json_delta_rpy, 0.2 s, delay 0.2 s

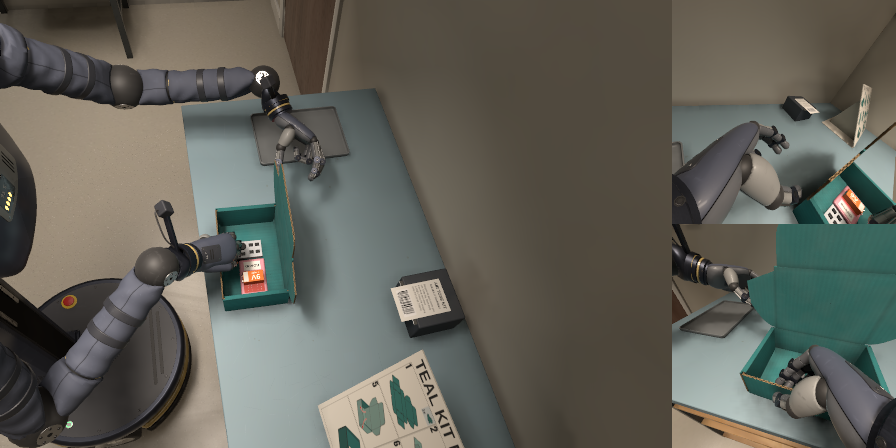R 428 -6 916, 4 57 -82, 100 -7 0, 7, tips 15 36 125, 21 58 126, 4 58 126, -12 58 121, -27 61 109. L 619 99 980, -30 -82 -50, -94 34 1, 55, tips 15 -12 125, 24 -82 126, 6 -82 125, -10 -40 66, -21 -39 60. Camera 429 -511 1873, 24 45 -86, 96 -25 14

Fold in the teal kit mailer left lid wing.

{"right": {"grip": 0.00, "thumb": {"thumb_x": 1.0, "thumb_y": 7.2, "thumb_z": -3.7}, "index": {"index_x": 0.0, "index_y": -2.7, "index_z": -1.9}, "middle": {"middle_x": 0.0, "middle_y": 0.4, "middle_z": -1.7}, "ring": {"ring_x": 0.0, "ring_y": -5.0, "ring_z": 0.3}, "little": {"little_x": 0.0, "little_y": -5.4, "little_z": 0.0}}, "left": {"position": {"x": -1.7, "y": -6.2, "z": 0.1}, "grip": 0.58}}
